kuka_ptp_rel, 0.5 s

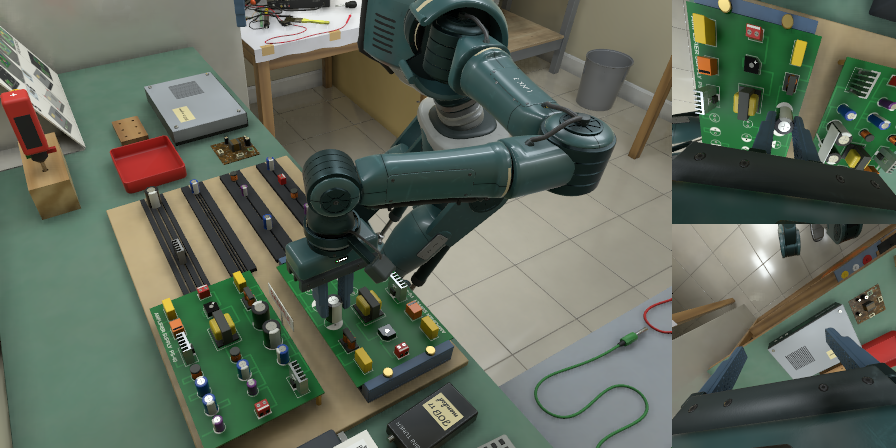R joints 115 55 -97 112 -71 98 -122, 401 -229 218, 0 0 -100, 0 100 0, 110. L joints 96 103 -96 103 -91 91 110, 301 555 85, -1 0 -100, 94 34 -1, 24. Torso joints 343. Base. Camera 371 1035 656, -12 -74 -66, -99 15 0

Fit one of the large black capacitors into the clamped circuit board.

L: PTP_REL {A1 -0.78, A2 -0.02, A3 -0.87, A4 -0.04, A5 -0.19, A6 -1.63, A7 0.00}
L: GRIP(0.4)
